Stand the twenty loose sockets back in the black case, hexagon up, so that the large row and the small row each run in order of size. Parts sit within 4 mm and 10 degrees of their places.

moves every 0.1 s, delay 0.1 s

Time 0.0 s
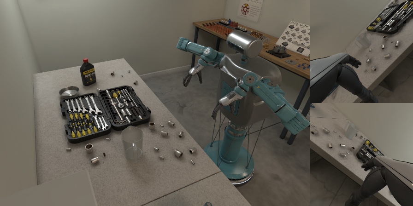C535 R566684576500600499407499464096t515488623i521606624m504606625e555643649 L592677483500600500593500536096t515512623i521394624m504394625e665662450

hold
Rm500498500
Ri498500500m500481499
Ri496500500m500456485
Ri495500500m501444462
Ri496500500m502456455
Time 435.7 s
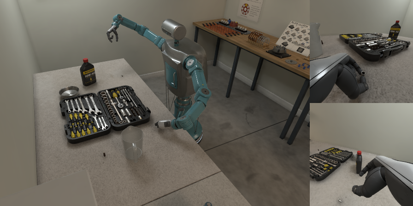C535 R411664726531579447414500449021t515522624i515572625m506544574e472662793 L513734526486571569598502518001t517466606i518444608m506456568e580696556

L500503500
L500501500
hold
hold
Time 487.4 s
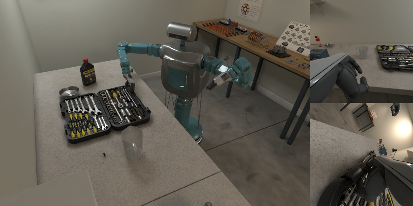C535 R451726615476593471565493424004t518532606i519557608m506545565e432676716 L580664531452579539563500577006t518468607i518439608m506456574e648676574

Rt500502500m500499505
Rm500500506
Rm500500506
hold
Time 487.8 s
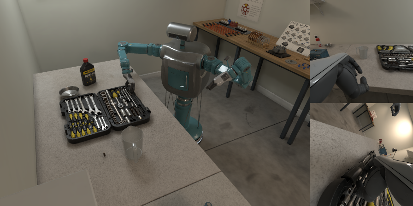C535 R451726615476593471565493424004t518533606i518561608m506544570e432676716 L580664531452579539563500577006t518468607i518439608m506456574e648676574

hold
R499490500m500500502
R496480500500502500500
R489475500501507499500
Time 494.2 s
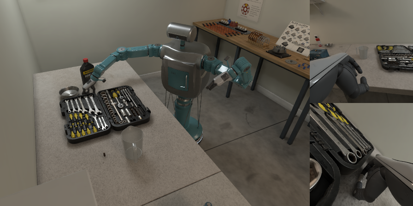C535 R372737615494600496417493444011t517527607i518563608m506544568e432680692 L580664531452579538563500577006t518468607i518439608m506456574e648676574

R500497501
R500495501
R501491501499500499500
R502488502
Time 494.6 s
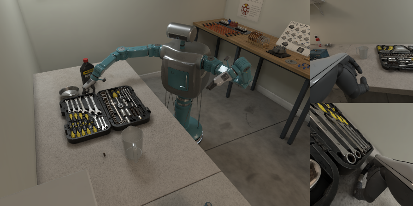C535 R372735615494600496417493444011t517527607i518563608m506544568e432679693 L580664531452579539563500577006t518468607i518439608m506456574e648676574

R505486506498499499500e498491513
R509483511496499498500
R516485520493499495500
R525490531490498492500
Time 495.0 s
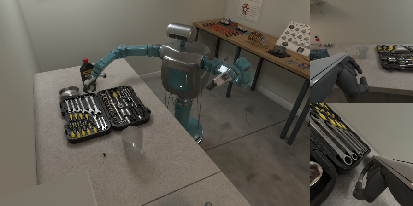C535 R376729620498599490418493444011t517527607i518563608m506544568e431676703 L580664531452579539563500577006t518468607i518439608m506456574e647676574

R532496539488497491500
R535501542488497492500
R536504542492497494500
R536505541498497497500
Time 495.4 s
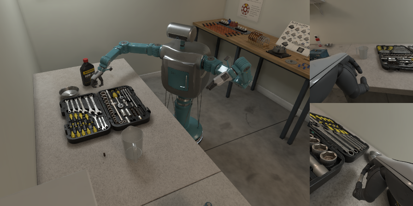C535 R391728636508597475419492442011t517527607i518563608m506544568e435678729 L580664531452579539563500577006t518468607i518439608m506456574e647676574

R537505539503497501500
R538506538508497505500
R534506535510497507500
R528507529510498507500
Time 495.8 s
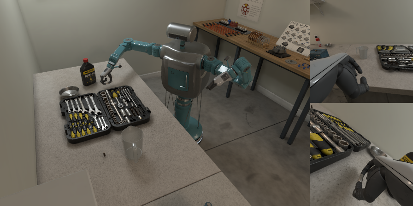C535 R405730652503599483422492438011t517527607i518563608m506544568e443678745 L580664531452579539563500577006t518468607i518439608m506456574e647676574

R521509521508499505500
R515509515506499504500
R510510511505499503500
R507509508
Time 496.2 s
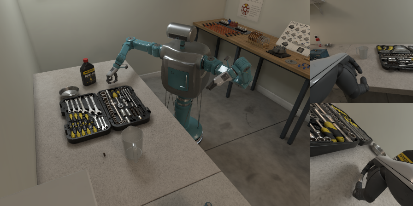C535 R412734660496600492424492436011t517527607i518563608m506544568e447677750 L580664531452579539563500577006t518468607i518439608m506456574e647676574

R505508505502499501500e502503503
R504506503e500504502
R503504502501500501500
R502503502501500500500
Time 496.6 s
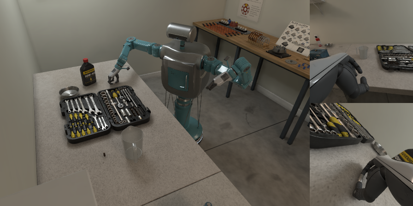C535 R414736661495600494424492435011t517527607i518563608m506544568e447678751 L580664531452579538563500577006t518468607i518439608m506456574e647676574

R501504502501500500500
hold
hold
R500500500
hold
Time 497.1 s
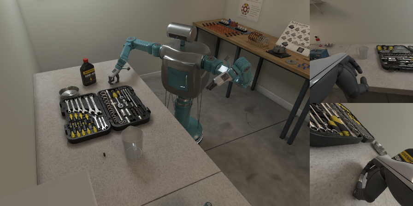C535 R414737662495600495424493435011t517528607i518563608m506544568e447678751 L580664531452579539563500577006t518468607i518439608m506456574e648676574

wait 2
Rt501501499i500497499
Rt500501500i500499500
Rt500499500i500501500
hold
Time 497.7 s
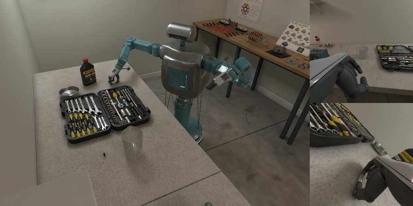C535 R414737662495600495424493435011t517528607i518563609m506544568e447678751 L580664531452579539563500577006t518468607i518439608m506456574e648676574

Rt500497500i500502500
Rt500497500i500502500
Rt499494501i499505499
Rt498489501i499511499m500500503
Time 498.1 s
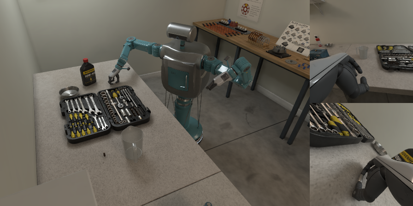C535 R414737662495600495424493435014t517525607i518566609m506544568e447678751 L580664531452579539563500577006t518468607i518439608m506456574e648676574

Rt496487501i498510499m500500505
Rt497488500m500500505
hold
Rt501495499i500501500m500500502
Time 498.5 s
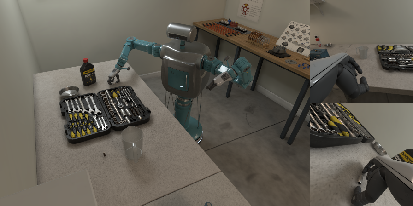C535 R414736662495600495424493435031t514514608i516576608m506543573e447678751 L580664531452579539563500577006t518468607i518439608m506456574e648676574

hold
Rt502497498
Rt502498498
Rt503499498
hold
Rt503499498
R500499500t502499498
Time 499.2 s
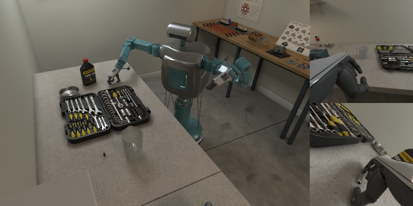C535 R414736662495600495424493435031t515514607i516576608m506543574e447678751 L580664531452579539563500577006t518468607i518439608m506456574e648676574

R499491499500499501500t502499498
R497481499501497502500t501500499
R494474497502493502500t499502499
R491475495504490504500t499505499i500495500
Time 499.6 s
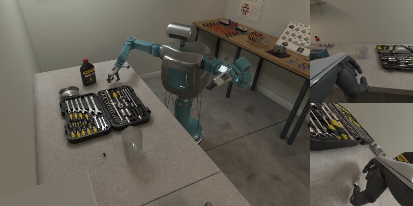C535 R413730661493600496427492432030t517515607i516576608m506543574e448678752 L580664531452579538563500577006t518468607i518439608m506456574e648676574

R488483493505486506500t500510499i501490500
R486491492505484506500t500505500i500499500
R485496491505483507500t500502499i500498499m500500498
R485497492504484508500t500499500i500497500m500500501
